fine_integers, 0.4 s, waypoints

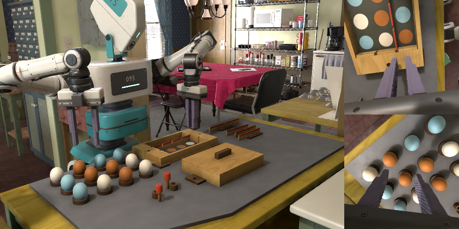R 403 -407 138, 0 0 -100, 76 65 0, 55. L 434 74 80, 0 -1 -100, -100 9 -1, 16. Base. Camera 1308 -964 494, -66 70 -26, 73 68 -3
40322,-40700,13761,-13225,-28490,-34,5534,43442,7376,7984,21175,-23176,143,1610,0,0,0

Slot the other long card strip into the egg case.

40328,-40701,13763,-13203,-28519,-10,5534,43917,23858,7936,21133,-23278,-47,1610,-2,-3,-3
